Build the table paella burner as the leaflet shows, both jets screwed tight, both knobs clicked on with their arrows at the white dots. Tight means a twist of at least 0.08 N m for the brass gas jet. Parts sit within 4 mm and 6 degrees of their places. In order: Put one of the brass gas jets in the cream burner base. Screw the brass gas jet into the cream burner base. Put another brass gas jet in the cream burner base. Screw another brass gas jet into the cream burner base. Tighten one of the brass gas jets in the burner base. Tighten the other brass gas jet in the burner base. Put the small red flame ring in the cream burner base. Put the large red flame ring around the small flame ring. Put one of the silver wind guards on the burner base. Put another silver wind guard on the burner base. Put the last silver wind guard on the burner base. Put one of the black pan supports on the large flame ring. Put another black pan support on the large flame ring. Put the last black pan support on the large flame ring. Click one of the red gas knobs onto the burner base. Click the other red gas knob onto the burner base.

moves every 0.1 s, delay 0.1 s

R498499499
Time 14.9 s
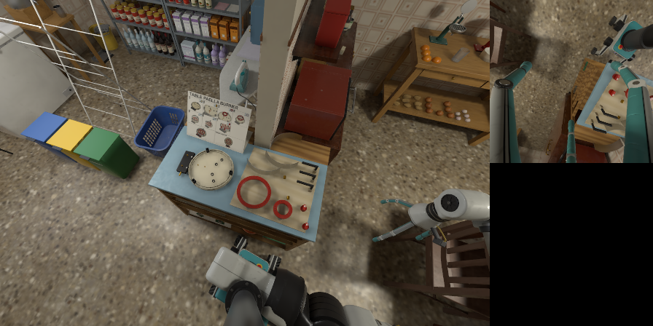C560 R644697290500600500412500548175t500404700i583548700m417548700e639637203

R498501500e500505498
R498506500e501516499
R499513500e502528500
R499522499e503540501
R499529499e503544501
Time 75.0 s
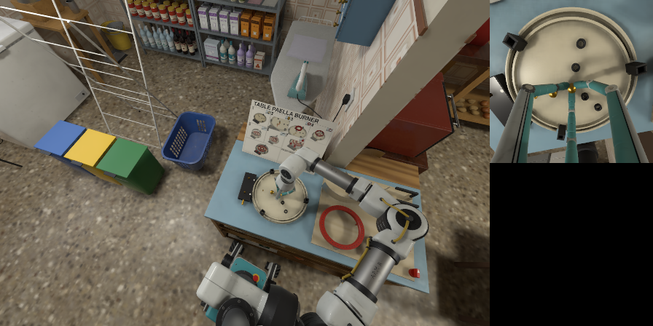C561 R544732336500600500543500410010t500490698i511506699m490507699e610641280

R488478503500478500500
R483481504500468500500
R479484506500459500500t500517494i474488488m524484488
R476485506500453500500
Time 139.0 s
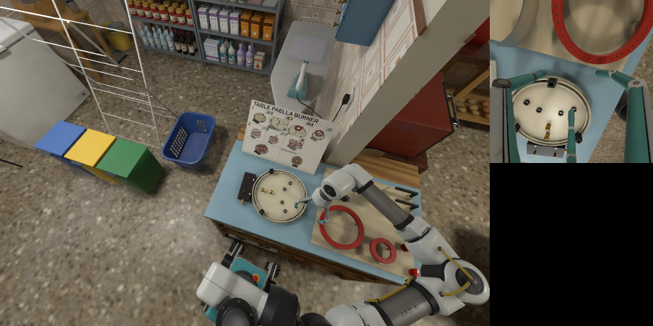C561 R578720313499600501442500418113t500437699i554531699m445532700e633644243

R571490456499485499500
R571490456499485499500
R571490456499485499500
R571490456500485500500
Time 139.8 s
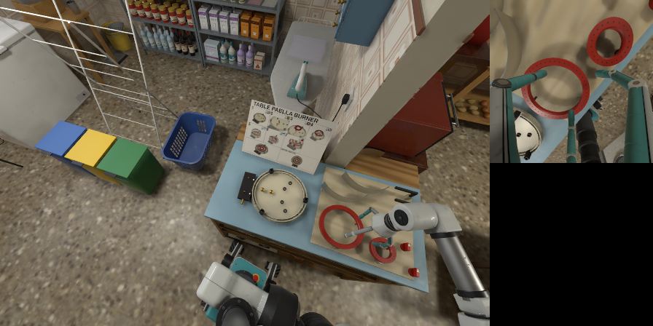C560 R624714286499600501472501404113t500437699i554531699m445532700e635647197

R557509464500488499500
R544513472500490499500
R530513480500493499500
R517508489
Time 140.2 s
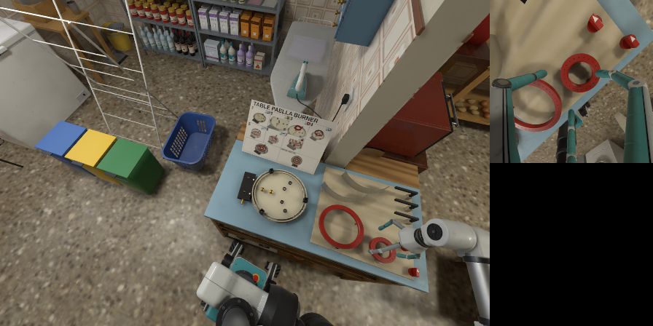C560 R643716274499600501485500401113t500437699i554531699m445532700e632649185

hold
hold
hold
hold
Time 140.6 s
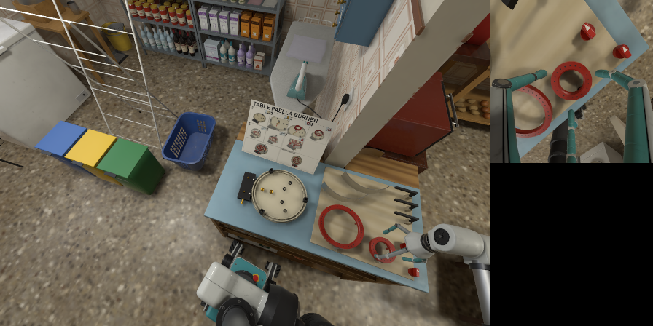C560 R648719271500600500489500401113t500437699i554531699m445532700e631649183

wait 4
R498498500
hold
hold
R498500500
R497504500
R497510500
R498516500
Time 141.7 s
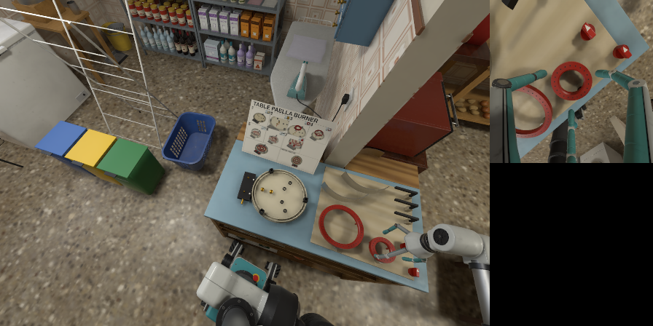C560 R647719271500600500489500401113t500437699i554531699m445532700e632649183

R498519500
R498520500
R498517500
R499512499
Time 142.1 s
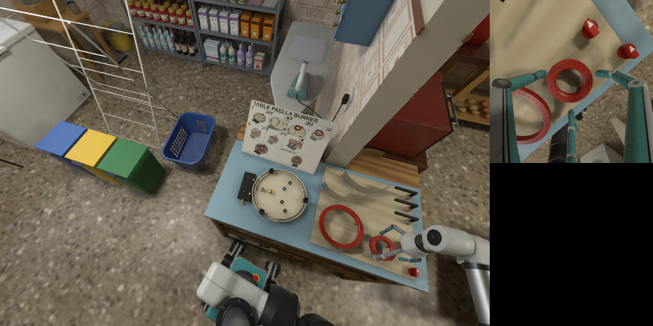C560 R647725271500600500489500401113t500437699i554531699m445532700e632650183

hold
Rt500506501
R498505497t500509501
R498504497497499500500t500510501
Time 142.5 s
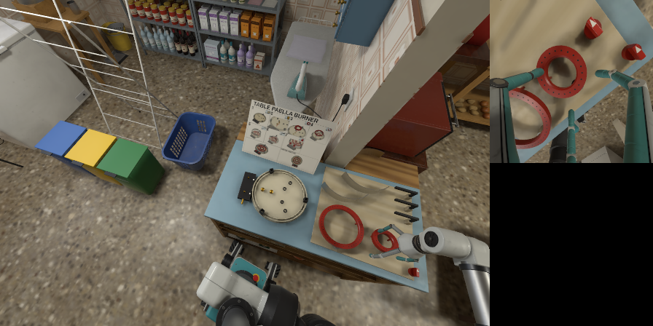C560 R648727272500600503489503401118t500430698i554531699m445532700e632651182

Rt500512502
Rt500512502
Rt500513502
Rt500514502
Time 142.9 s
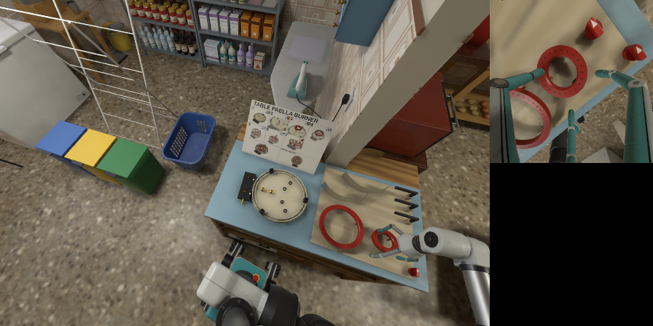C560 R648727272500600503489503401117t500431699i554531699m445532700e632651182

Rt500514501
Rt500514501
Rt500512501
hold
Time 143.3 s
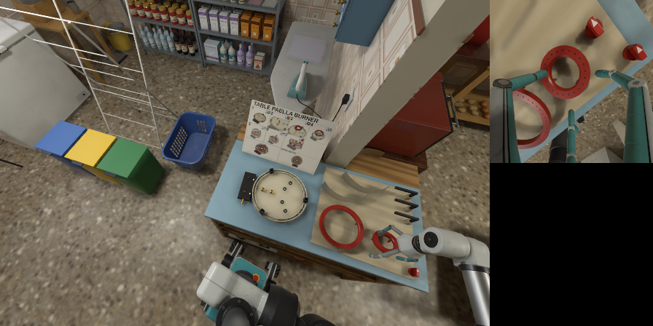C560 R648727272500600503489503401111t500440700i554531699m445532700e632651182

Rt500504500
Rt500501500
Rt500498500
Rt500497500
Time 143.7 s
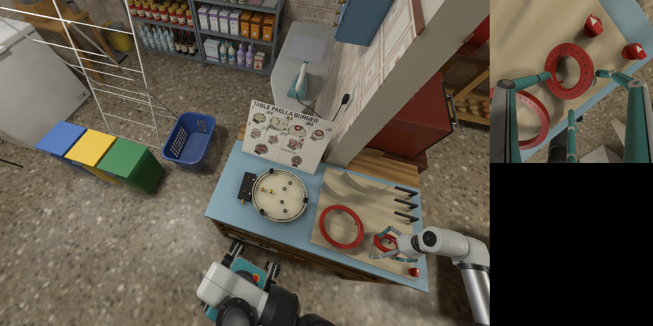C560 R647728271500600501490501401108t500445700i554531699m445532700e632651183

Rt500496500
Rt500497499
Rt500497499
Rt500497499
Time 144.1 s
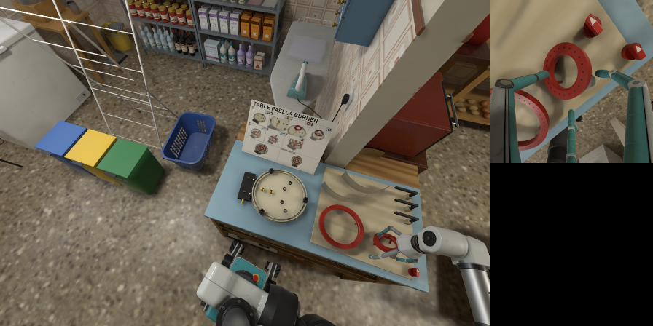C560 R647728271500600500490500401111t500440700i554531699m445532700e632651183

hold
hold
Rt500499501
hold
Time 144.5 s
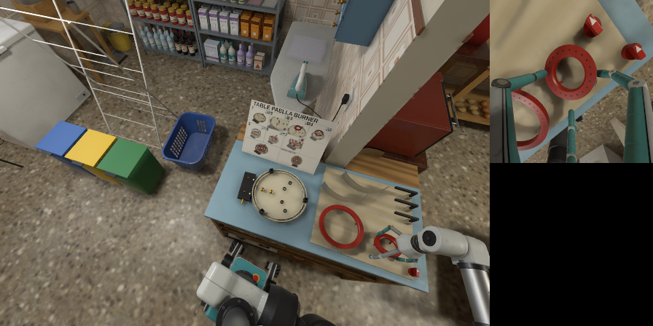C560 R647728271500600500490500401113t500437699i554531699m445532700e632651183

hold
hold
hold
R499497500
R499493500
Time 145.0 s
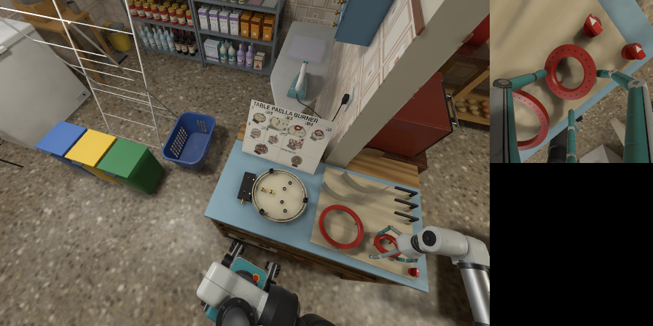C560 R647728271500600500490500401114t500436700i554531699m445532700e632651183

R499487500
R498482499t500500499
R498478499
R498476500
